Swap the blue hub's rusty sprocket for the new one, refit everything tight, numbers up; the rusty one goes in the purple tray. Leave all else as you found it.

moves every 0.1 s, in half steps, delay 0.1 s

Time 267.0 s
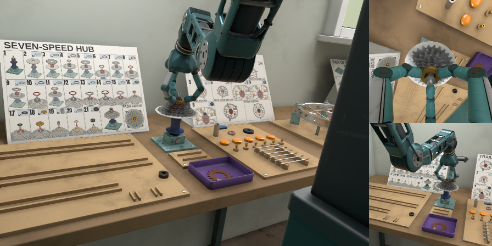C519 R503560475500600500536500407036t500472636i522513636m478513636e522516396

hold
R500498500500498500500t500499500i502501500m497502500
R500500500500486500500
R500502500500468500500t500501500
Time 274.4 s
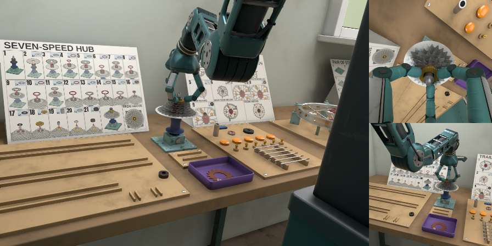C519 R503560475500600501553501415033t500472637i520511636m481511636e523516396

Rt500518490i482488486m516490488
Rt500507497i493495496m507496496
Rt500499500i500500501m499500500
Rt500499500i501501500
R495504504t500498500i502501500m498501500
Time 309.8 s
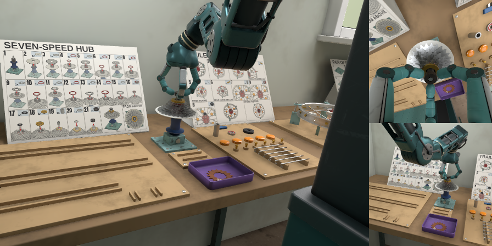C519 R503557475501600500595499470030t500477636i520512636m480512636e526510405

R500498500499388502500
R500498500500392500500t500503500i498499500m502499500
R499498502500410500500t500505500i496498500m504498500
R499498502500432500500
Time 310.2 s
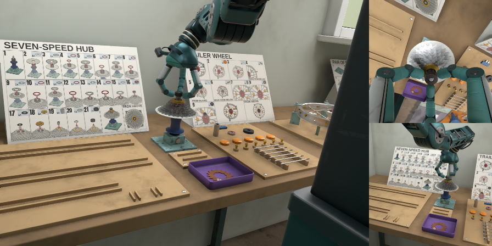C519 R503557475500600500587500550029t500477636i520511636m480511636e524497418

R498500499498442499500t500504500i496498500m504498500
R500500500498450499500t500500499i498499498m502499498
R500500500500492500500t500502498i494496496m506497496
R499500497500538500500t500505496i491495493m509495493
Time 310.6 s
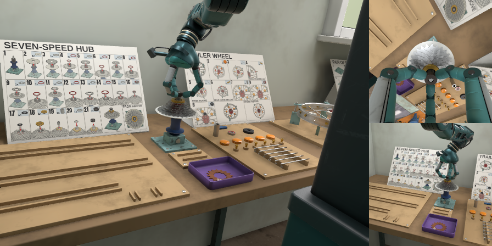C519 R503557475500600500556500583021t500482636i517510636m483510637e521482427

R499500497500574500500t500505497i494496496m507496495
R499500497500598500500t500505497i493496496m508496495
R499500497500610500500
R499500497502612501500
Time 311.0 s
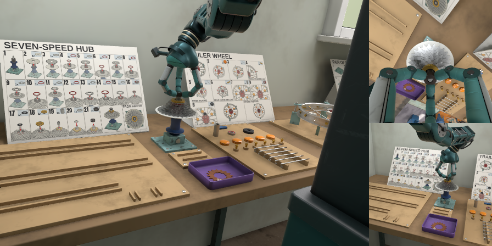C519 R503557476501600500587499549019t500482635i516509635m484509635e524496418

R499500497502612501500t500505497
R499500497502612501500i493495495
R499500497502612501500
R499500497502612501500
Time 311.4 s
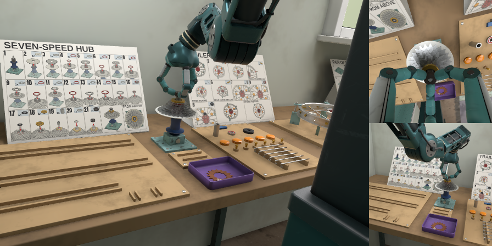C519 R503557476501600500595499468019t500482635i516509635m485509635e526510405

R499500497500604500500t500502499i496498498m503498498
R499500497500588500500t500499500i500500501m500500501
R498498499503540499500i501501500m499501500
R498500499503476499500t500499500i502501500m498501500
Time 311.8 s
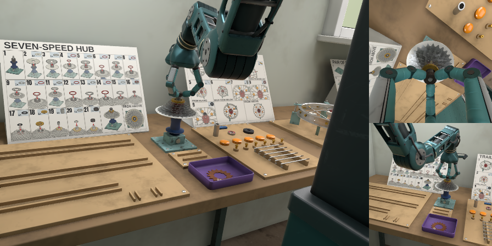C519 R503557475499600499547499412020t500481635i516509635m484509636e523515397

R501502498501428498500t500498499i502501499m498501499
R502502501499400497500m498501499
R501500503500390500500t500498500i501501500m498501500
R501498503499388502500t500499500
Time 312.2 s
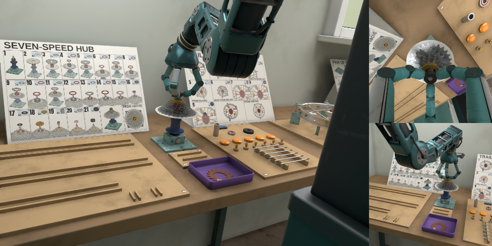C519 R503557475501600500579499438026t500478635i518511635m482510635e525513400

R502500501500388500500
R500498500500388500500t500500501i501500501m499501501
R500498500500390500500t500505501i497498501m503498501
R501498503500390500500
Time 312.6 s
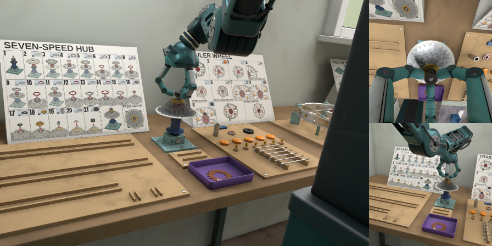C519 R503557475501600500598499517028t500477635i519511636m481511635e526503412

R499500502497400501500i496498500
R497500501497416501500t500499499i499499498m501500499
R499500497500450500500t500502498i495497496m504498497
R501498498500504500500t500506496i492496494m508495494
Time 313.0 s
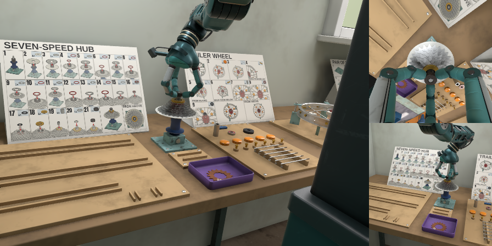C519 R503557476500600500562500579022t500481636i517510636m483510636e522485425

R501500498500548500500t500504498i495497497m506496496
R501500498500580500500
R501498498500600500500
R501498498500610500500t500504498i494497497m506496496
